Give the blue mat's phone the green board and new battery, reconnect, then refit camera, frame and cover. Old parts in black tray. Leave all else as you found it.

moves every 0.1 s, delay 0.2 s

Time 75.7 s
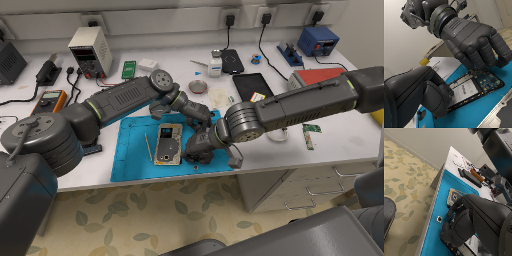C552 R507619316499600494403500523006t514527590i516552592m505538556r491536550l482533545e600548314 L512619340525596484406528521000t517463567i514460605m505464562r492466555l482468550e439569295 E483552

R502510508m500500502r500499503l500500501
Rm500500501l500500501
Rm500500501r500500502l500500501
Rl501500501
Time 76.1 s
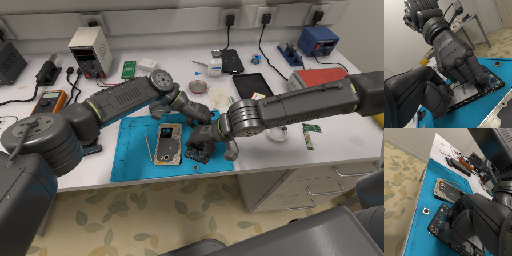C552 R509621323498600495407500538005t514527590i515552592m505537561r492534554l482533547e601551312 L512619340525596484406528521000t517463567i514460605m505464562r492466555l482468550e439569295 E483552

Rm500499501r500500501l501500501
Rl501500502
hold
Rt501502500i500497500l500500501
Rt500505500i500495500
hold
Ri501495500
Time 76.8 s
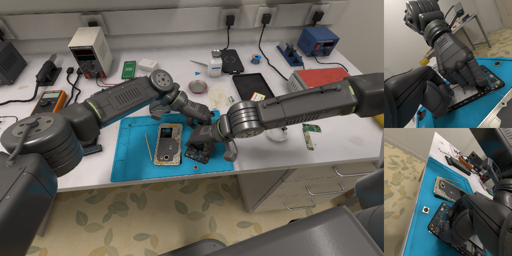C552 R509622323498600495408500538004t514527590i515552592m505536562r492534556l482533550e601551312 L512619340525596484406528521000t517463567i514460605m505464562r492466555l482468550e439569295 E483552

Rt500503500i500495500
Ri500495500
Rt500503500i500496500
Rt500501499i500499499
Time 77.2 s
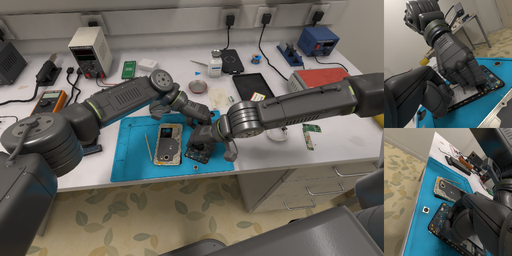C552 R509622323498600495408500538000t514532590i516546592m505536562r492534556l482533550e601551313 L512619340525596484406528521000t517463567i514460605m505464562r492466555l482468550e439569295 E483552

R500501500t501505497i501495497m500500498r500500498l500500499
Rt501504497l500500498
Rt501504498i501496498m500500497r500500497
Rl500500498
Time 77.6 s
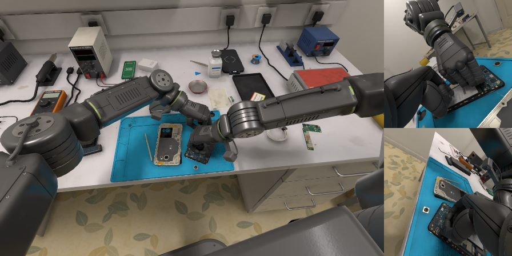C552 R509622323498600495408500538000t514533590i516544591m505536562r492534555l482533550e601551313 L512619340525596484406528521000t517463567i514460605m505464562r492466555l482468550e439569295 E483552

Ri501496498m500500497r500500498l500500498
Ri500497499r500500498
Rm500500497r500500498l501501498
Rr500500498 Li500502499
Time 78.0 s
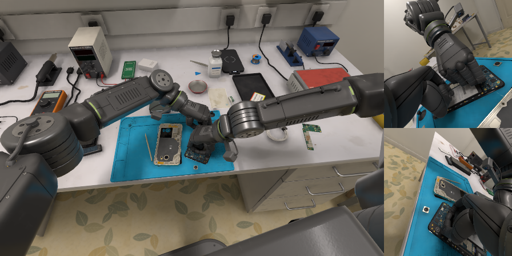C552 R509622323498600495408500538000t515534590i517542591m505536558r492534552l482533547e601551312 L512619340525596484406528521000t517463567i514460605m505464562r492466555l482468550e439569295 E483552

Ri501497498r500501498
R500500500m500501498l500501499
R500499500 Li500501500
R500498500r500501499
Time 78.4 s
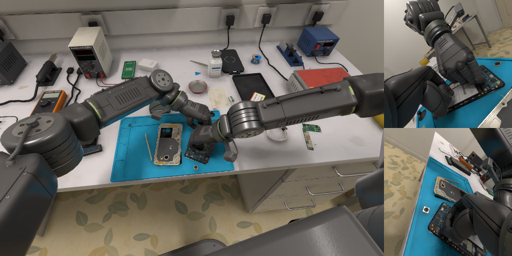C552 R509622323498600495408500538000t515533590i516542591m505536556r492534550l482534545e601551313 L512618340525596484406528521000t517463567i514459605m505464562r492466555l482468550e439569295 E483552

R499497500t500504498i500496498
R499497500t500505497i500495497m500500499r500501498l500500499 Li500502499
R500496500t501506497
R500497501t501504499i501497499
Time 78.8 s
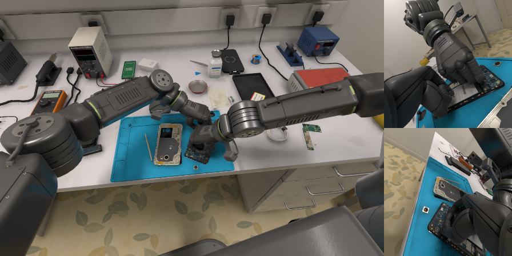C552 R509622323498600495408500538000t515533590i516542591m505537554r492535549l482535544e601551312 L512619340525596484406528521000t517463567i514460605m505464562r492466555l482468550e439569295 E483552

R501497502t501504498i501496498
R501497502t501505497 Li500501500
R501498502t501507497i501494497
R500498502t501507496i501494496m500501499l500500499
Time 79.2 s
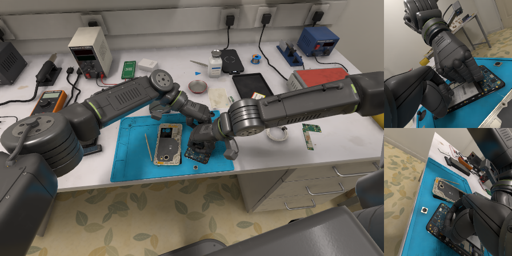C552 R509621324498600495408500538000t515534590i517542591m505537554r492536548l482535543e601551312 L512618340525596484406528521000t517463567i514460605m505464562r492466555l482468550e439569295 E483552

Rt501508496i501493496 Li500502499
Rt501507496i501494496m500501498r499501498l500501499
Rt500502499i500498499m500500499r499501499
Ri500499499m500499502r500500501l500500501
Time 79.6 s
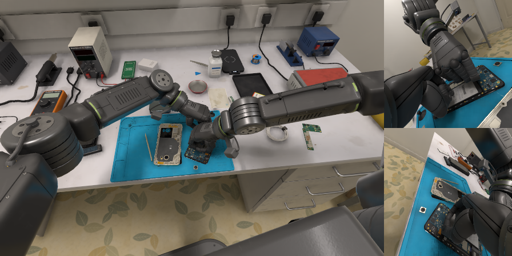C552 R509620324498600495408500538000t514534590i516542591m505538553r492536547l482535543e602550312 L512618340525596484406528521000t517463567i514460605m505464562r492466555l482468550e439569295 E483552

Ri500499499m500499503r500499503l501499502 Li500501500
Rt501502499m500500502r500500501l500500501
Rt500499499i500501499m500500502r500500501l500500502 Li500502500
Rt500495500i499506500m500498504r500500503l501498504 Li500502499
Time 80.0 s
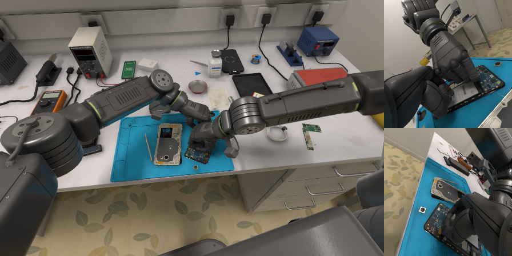C552 R509620324498600495408500538000t514534590i516543591m505537554r491536549l482535544e602550312 L512618340525596484406528521000t517463567i514460605m505464562r492466555l482468550e439569295 E483552

Rt500493500i499509500m500500505r500499504l500499503
Ri499509501m500500503l501498505 Li500503499
Rm500500502 Li501504499
Ri500502500m500500502r500500502
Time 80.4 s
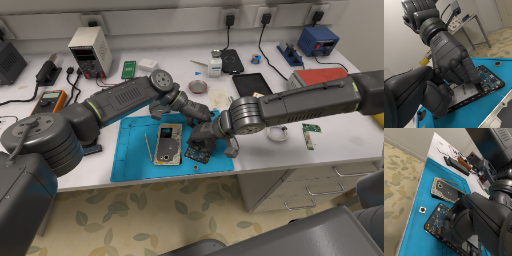C552 R509620324498600495408500538002t514529590i515549591m505536558r491535552l482534547e602550312 L512618340525596484406528521000t517463567i514460605m505464562r492466555l482468550e439569295 E483552

Rm500500503l500500501 Li500502499
Rm500500503
R499498499i500499500r500500501 Li500501500
R498496498t500501500 Li500502499
R490496494r500499501
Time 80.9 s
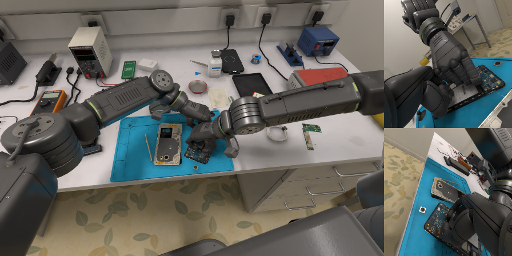C552 R509620324498600495408500538006t514526590i515553591m505536562r491535554l482533550e601550312 L512619340525596484406528521000t517463567i515461604m505464562r492466555l482468550e439569295 E483552

R482498490e485498512
R481503490e483503514
R486507492e486503511
R492509495e491505506
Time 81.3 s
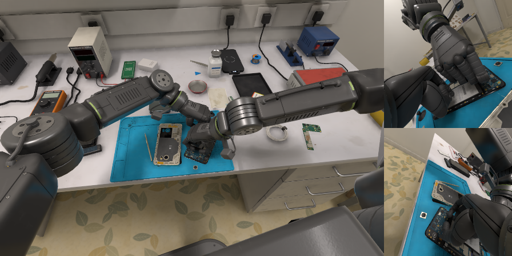C552 R506619322498600495408500538004t514527590i515552592m505536562r492534555l482533550e600550313 L512618340525596484406528521000t517463567i515461604m505464562r492466555l482468550e439569295 E483552

R496509498e496505503
Re499506501
hold
hold
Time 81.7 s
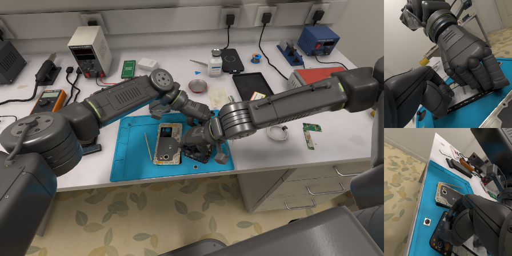C552 R503621321498600495408500538004t514527590i515552592m505536562r492534555l482533550e596550316 L512618340525596484406528521000t517463567i515461604m505464562r492466555l482468550e439569295 E483552

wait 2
Rt500504500i500496500
R500501499499500500500
Ri500496500 Li500501500
Rt500503500i500496500
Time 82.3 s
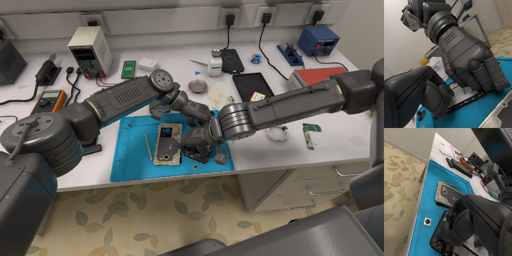C552 R503622321498600495408500538003t514528590i515551591m505536562r492534555l482533550e596552316 L512618340525596484406528521000t517463567i515461604m505464562r492466555l482468550e439569295 E483552

Ri500496501
Rt500503500i500496500 Li500499500
Rt500503500i500501500
R500501500t500501499i500498499 Li500499500
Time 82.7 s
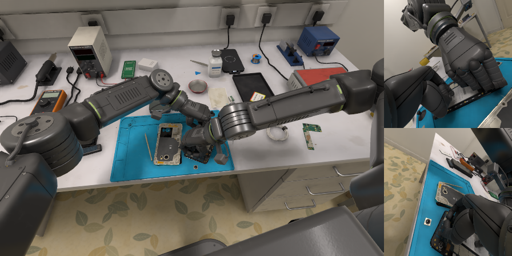C552 R503622321497600494408500538000t514532590i516546592m505536562r492534555l482533550e596552316 L512618340525596484406528521000t517463567i514460604m505464562r492466555l482468550e439569295 E483552

R500500500t501503498i501496498m500500498r500500499l500500498
Rt501502498m500500497r500500498l501500498
R500498500
R500498499t500503498m500500497r500500498l501501498
R500497499r500500498
R499496498 Li499498500
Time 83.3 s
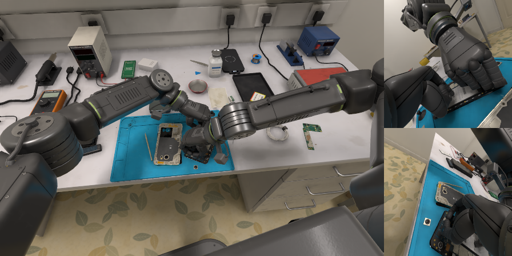C552 R504622321498600494408500538000t515532590i516546591m506536560r492534553l482533548e596551316 L512618340525596484406528521000t517463567i515460604m505464562r492466555l482468550e439569295 E483552

R499495497
hold
R498495496 Li499497500
R498495496
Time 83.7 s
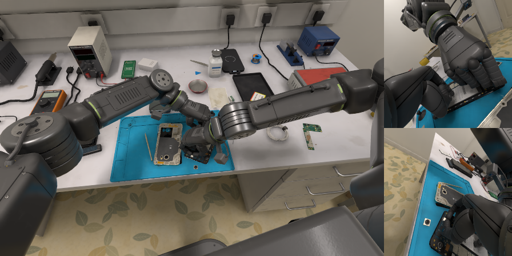C552 R504621321498600494408500538000t514532591i516546591m506536558r492534552l483534547e596551316 L512618339525596484406528521000t517463567i515460604m505464562r492466555l482468550e439569295 E483552

Rm500500499r500501499l500500499 Li499496501
Rt501502499i501495497 Li499496501
Rt501503499i501494497m500501498r500501498 Li499495501
R500500499l500501499 Li499495501
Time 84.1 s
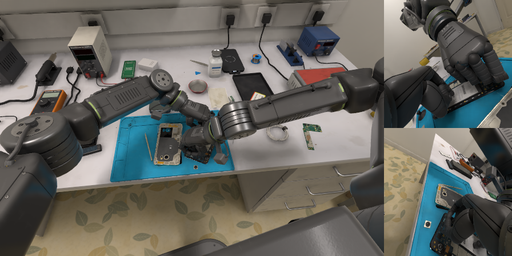C552 R503620320498600494408500538000t515535589i516546592m506536558r492534551l482534547e597551316 L512618340525596484406528521000t517463567i514460604m505464562r492466555l482468550e439569295 E483552

Rt500503499i501493496m500501498r500500498l500501499 Li499494501
Rt500504498i501492496m500500498r500501498l500501498 Li499494501
R500500500t500501500i501495498m500500498 L500500500500500500500i499494501
Rt500499501i500498499 Li499493501
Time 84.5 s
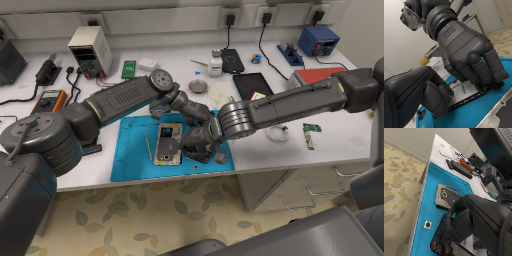C552 R503620320498600494408500538000t515536588i516545592m506537556r492535550l482534545e597551316 L512618340525596484406528521000t517463567i514459605m505464562r492466555l482468550e439569295 E483552

Rm500500501r500500501
Ri500497498r500499501l500499501
Ri500497499m500500502r500499502l500499502
Rt500501500m500500502 L500500498
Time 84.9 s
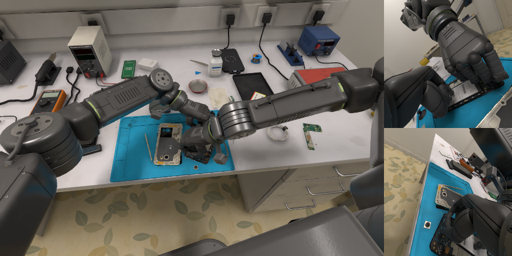C552 R503620320498600494408500538000t515535589i516545592m506537554r492536548l482535544e596551316 L512618339525595484406528521000t517463567i514459605m505464562r492466555l482468550e439569295 E483552

hold
hold
Li499494501
hold
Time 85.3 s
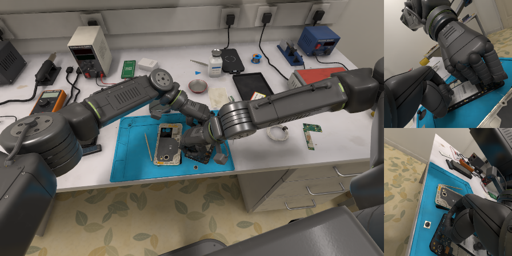C552 R503620320498600494408500538000t515535590i516544592m506537556r492535550l482534546e596551315 L512618339525595484406528521000t517463567i514458605m505464562r492466555l482468550e439569295 E483552

L500501499
R500499498 L500504498
R500499497 L500507497
hold
Ri501497498
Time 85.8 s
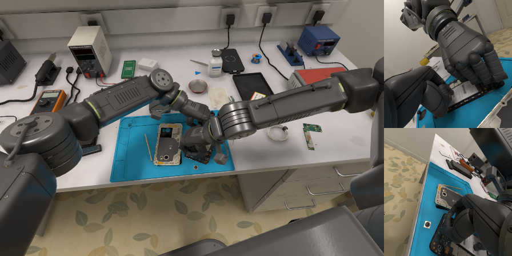C552 R503620320498600494408500538000t515535590i516544592m506537557r492535550l482534546e596551315 L512618339525595484406528521000t517463567i514457605m505464562r492466555l482468550e439569295 E483552

L500507498501500501500i499494501
hold
hold
hold
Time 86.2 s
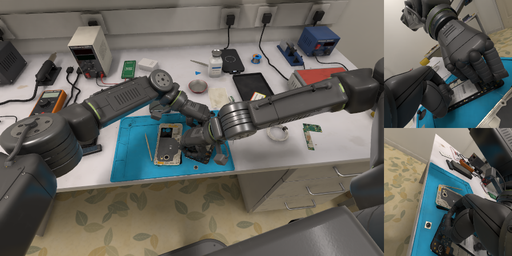C552 R503620319498600494408500538000t515535590i516545592m506537557r492535550l482534546e597551316 L512618339526595484406528521000t517463567i514457605m505464562r492466555l482468550e439569295 E483552

hold
R502500502
R503500505
R503501504501500500500
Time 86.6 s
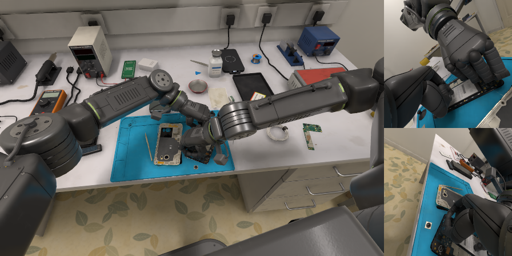C552 R503620319498600494408500538000t515535590i516545592m506537557r492535550l482534546e597551316 L512618340525596485406528521000t517463567i514457605m505464562r492466555l482468550e438569295 E483552

R501502501t500502499i500495497r500500501
R500500498t501505497i501492495r499500500
R500498497t501507496i502491494m500500498r500500498l501501499
R500497497t500502499i501496497l501501498 Li499495501
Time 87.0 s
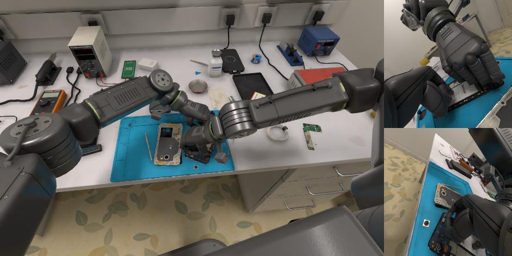C552 R504620321498600495408500538000t515535590i516545592m506537557r492535551l482534546e597551315 L512618340525596485406528521000t517463567i514457605m505464562r492466555l482468550e438569295 E483552

Rt500500501i501497498m500500498r500501498
Rm499500500r500501500l500499500
Rm500500501r500500501l500499501
Rt500500499i500496498m500500502
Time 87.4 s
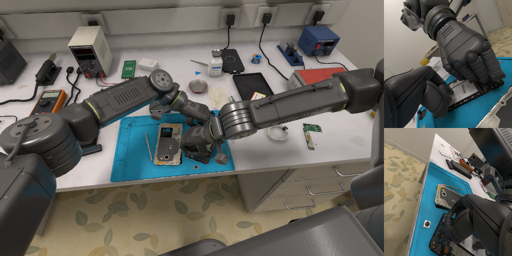C552 R504619320498600495408500538000t515536589i516545592m506537555r492535549l482535544e597551315 L512618340525596485406528521000t517463567i514457605m505464562r492466555l482468550e438569295 E483552

Rr500499501l500500501
Rt500501499
Rr500500501
R504498500499498500500t501500500i500499499m500500501l500500501
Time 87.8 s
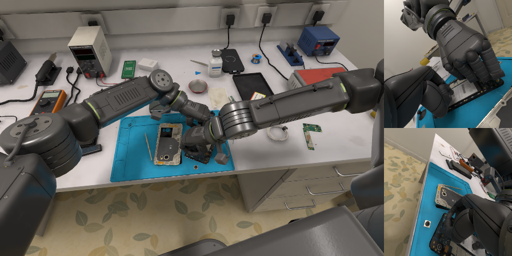C552 R504619320498600495408500538000t514534589i516544591m506537556r492535550l482534545e597551315 L512618340525596485406528521000t517463567i514457605m505464562r492466555l482468550e438569295 E483552

R512495501498494499500t500495501i499505500m500500502r500500502
R524495502496489499500t500489501i499512500r500498503l500500501
R534498503494484499500t499487502i498513500m500500502l500500501e523489480
R534502503494484500500m500500502r500499503l500500501e522497480
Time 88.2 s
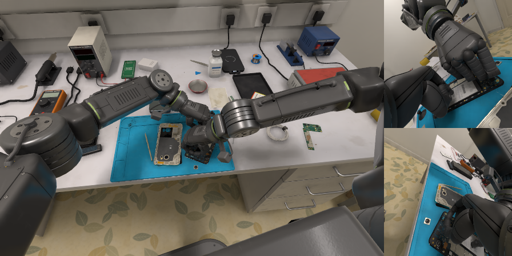C552 R506619320498600494406501535000t515532590i516546591m506537558r492535551l482534546e598550315 L512618340525596485406528521000t517463567i514457605m505464562r492466555l482468550e438569295 E483552

R524507503496488500500t500495500m500499504l500500501
R513509501498492500500r500501502l501499503
R505510500
R502508500
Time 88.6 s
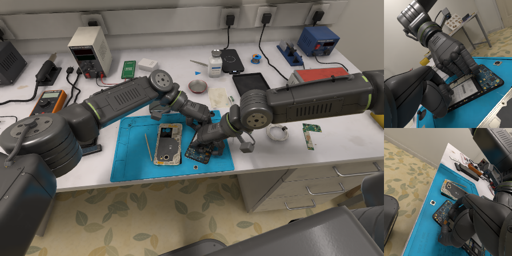C552 R515620321500599488402503520013t514521591i514557591m506537561r492533555l482534547e605548309 L512618340525596485406528521000t517463567i514457605m505464562r492466555l482468550e438569295 E483552

Rl500500501
hold
hold
R501501499
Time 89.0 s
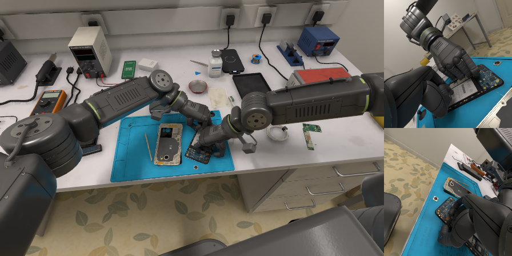C552 R516622321501599488402503518013t514521590i514558591m506536562r492534556l482533550e605549309 L512618340525596485406528521000t517463567i514457605m505464562r492466555l482468550e438569295 E483552

R502501498
R503501498i500500501
R503501498 Li499496501
R503500498
Ri500500501
R501499499 L500507498i499497500
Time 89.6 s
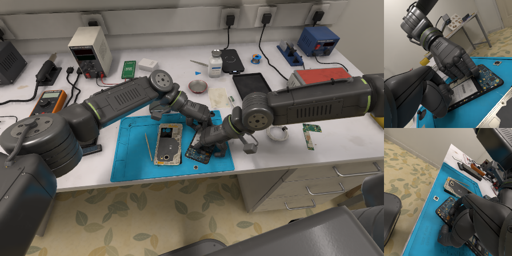C552 R517622321501599488402503518014t514521590i514558591m506536562r492534556l482533550e606549308 L512618340525596485406528521000t517463567i514457605m505464562r492466555l482468550e438569295 E483552

R501498499
R501498499i500499501
R501497499
R501497498
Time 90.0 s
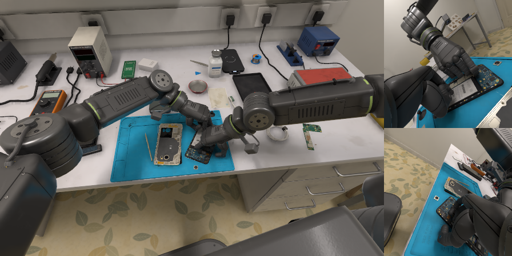C552 R517621321501599488402503518014t514521590i514559592m506536562r492534556l482533550e607549307 L512618340525596485406528521000t517463567i514457605m505464562r492466555l482468550e438569295 E483552

R502497498i500498499
R503497498
R503498498 Li499496501
R503499498i501497498
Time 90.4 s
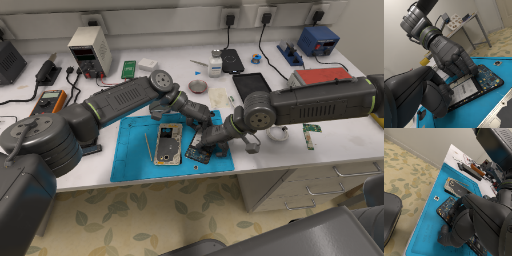C552 R518621321501599488402503518014t514521590i514559593m506536562r492534556l482533550e607549307 L512618339525596485406528521000t517463567i514457605m505464562r492466555l482468550e438569295 E483552

Ri501496498
Li499497500
Ri500497500
hold
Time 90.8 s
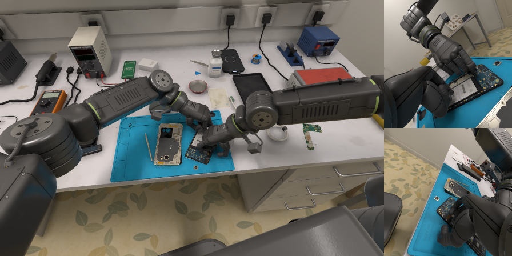C552 R519620320501599488402503518014t514521590i514558591m506536562r492534556l482533550e608549306 L512618339525596485406528521000t517463567i514457605m505464562r492466555l482468550e438569295 E483552

hold
R499495500t499497500i499504501 L498496498
R498491501500501500500t499492500i498511501 L493486497501500500500
R493487509500504500500t499492500i498513501 L478479495504498499500
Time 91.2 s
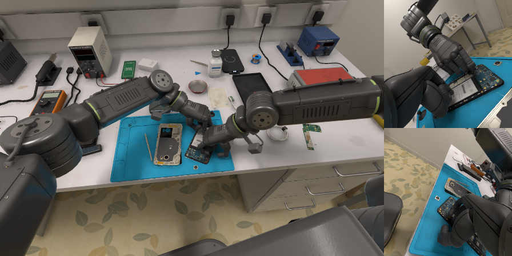C552 R519620320501599488402503518012t514521590i515555590m506536562r492534556l482533550e608549306 L512618340525596485406528521000t517463567i514457605m505464562r492466555l482468550e438569295 E483552

R485486518500509500500i499508500 L461475493508496498500i500499500e447485488
R477489529500514500500i500502500 L446479491512494498500i500502500e434485480
R473494535501516500500 L441484489514493497500e431489472
R477502530501514501500 L450490483518491496500e433495465
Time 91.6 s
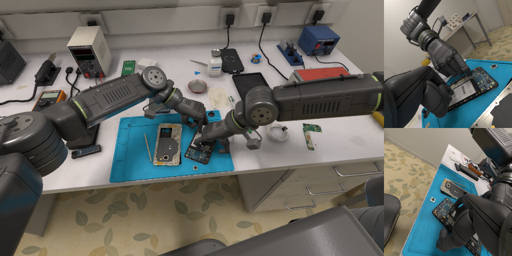C552 R517617322500599487402503521026t513513591i513567591m506536562r492534556l482533550e607548306 L507614338526596489406528520000t517463567i514458605m505464562r492466555l482468550e429566293 E483552

R485508520 L467495476521489495500e440498462
R493508509 L498501470521489495500e459498471
R497505503501502500500 L525507467519490496500e481493487
L542510468516492496500e499486502
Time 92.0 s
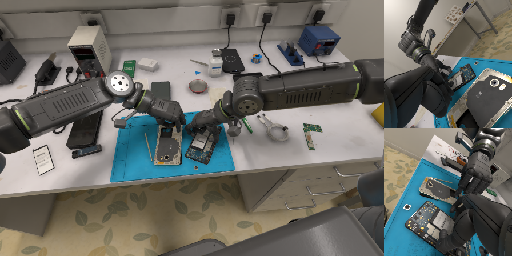C552 R510616332498599487407503536026t513513591i513566591m506536562r492534556l482533550e601546312 L491610335529595509405527516000t517463567i514459605m505464562r492466555l482468550e408563283 E483552

L545510471514493496500
R500500500500500500500 L534511478510496496500
L521512485
L509510492
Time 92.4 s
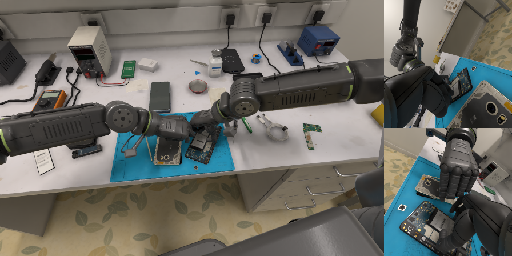C552 R509618333498599488407502537026t513513591i513566591m506536562r492534556l482533550e599547313 L501613327530590531405528512000t517463567i514459605m505464562r492466555l482468550e404559281 E483552

L503506496
hold
hold
hold
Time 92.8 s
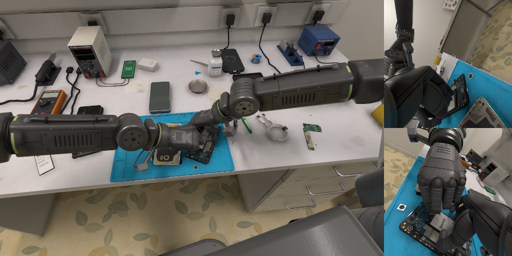C552 R509618333498599488407502537026t513513591i513566591m506536562r492534556l482533550e599547313 L506616323532588535405530512000t517463567i514459605m505464562r492466555l482468550e407556284 E483552

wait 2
L498502494
L496504490
L495505488
L495504489
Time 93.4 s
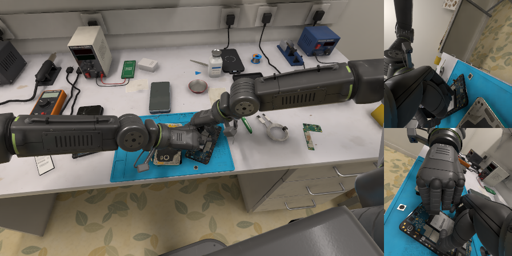C552 R509618333498599488407502537026t513513591i513566591m506536562r492534556l482533550e599547313 L506616323532588535405530512000t517463567i514459605m505464562r492466555l482468550e407556284 E483552

L497503490
L498501492e500496500
L498500493e497499498
Le498504498
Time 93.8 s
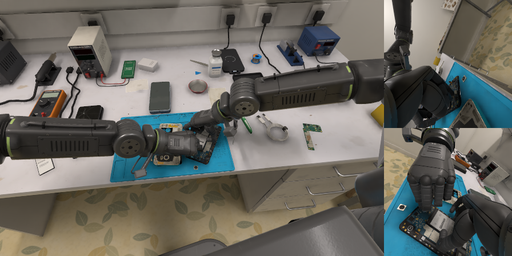C552 R509618333498599488407502537026t513513591i513566591m506536562r492534556l482533550e599547313 L504618320532588535405530512000t517463567i514459605m505464562r492466555l482468550e406554283 E483552

Le497509497
L501499499e497511497
L503498503i500501500e500511499
L504497506e501510500
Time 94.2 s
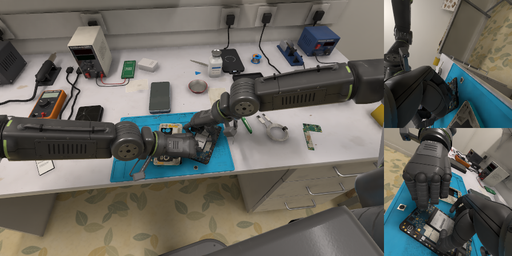C552 R509618333498599488407502537026t513513591i513566591m506536562r492534556l482533550e599547313 L504618319532588535405530512000t517463567i514459605m505464562r492466555l482468550e406554283 E483552

L506496510e504510502
L507496510e507508504
L506496508e505506503
Le503502502
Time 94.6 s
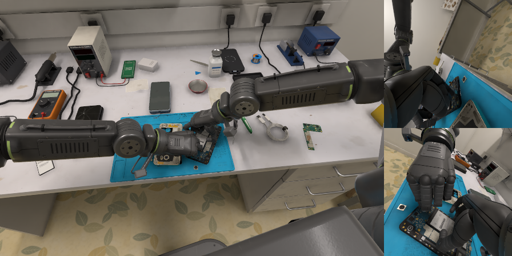C552 R509618333498599488407502537026t513513591i513566591m506536562r492534556l482533550e599547313 L505617321532588535405529512000t517463567i514460605m505464562r492466555l482468550e406557283 E483552

hold
hold
hold
R500504499 L500504499
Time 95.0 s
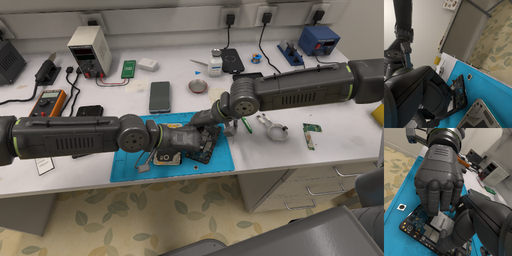C552 R509618333498599488407502537026t513513591i513566591m506536562r492534556l482533550e599547313 L506616323532588535405530512000t517463567i514460605m505464562r492466555l482468550e407558283 E483552

R500509499 L500508499500499500500
R500510499 L500510499
R500509499 L500510499
L499510498
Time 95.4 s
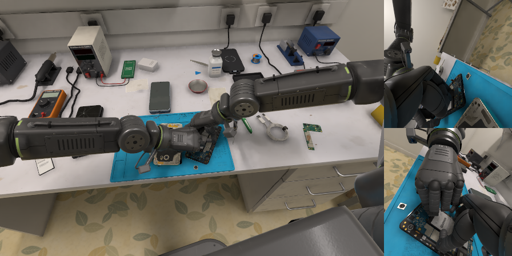C552 R509619333498599488407502537026t513513591i513566591m506536562r492534556l482533550e599547313 L506618323532588535405530511000t517463567i514460605m505464562r492466555l482468550e407558283 E483552

L499512498
hold
L500512499
R500500500 L501512499i500501500
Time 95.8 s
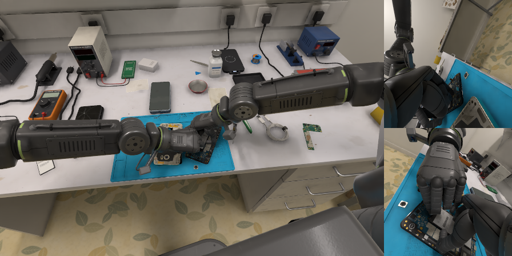C552 R509621334498599488407502537026t513513591i513566591m506536562r492534556l482533550e599549314 L506619324532587536405530511000t517463567i514459605m505464562r492466555l482468550e408560284 E483552

hold
hold
hold
hold
